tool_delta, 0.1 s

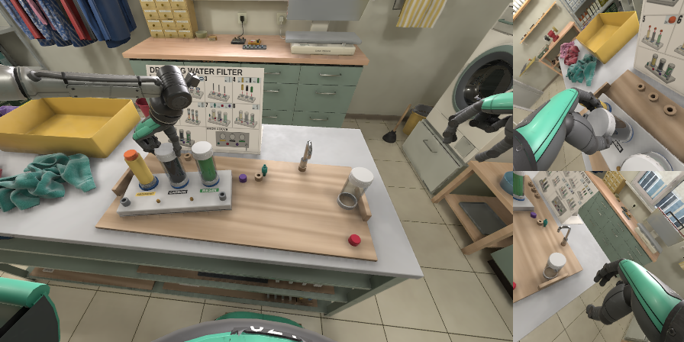R 428 261 308, -1 100 2, -39 -2 92, 44, tips 15 17 124, 24 76 125, 7 76 126, -10 40 66, -21 39 60. L -256 365 414, 1 100 0, 97 -1 -24, 49, tips 16 -13 125, 24 -77 125, 6 -78 125, -10 -41 57, -21 -41 52. Base. Head 7 45. Camera 1392, 0 74 68, 100 1 0

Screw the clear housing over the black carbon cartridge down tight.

R500500500500500500501t500499500m500500500r500500500l500499500 L500501500500501553485t502459488i498521495m500520494r499499499l500499499 B500500500
